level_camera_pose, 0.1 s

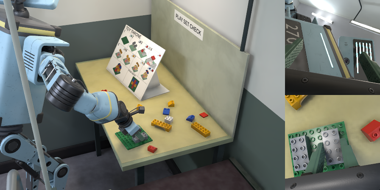R -11 957 1151, 46 85 27, 50 1 -87, 30. L -525 747 1593, 58 -57 -58, 12 -65 75, 110. Base. Camera 987, 0 54 84, 100 0 0
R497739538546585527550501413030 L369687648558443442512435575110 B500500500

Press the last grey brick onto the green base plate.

R497740538545585527550501413000
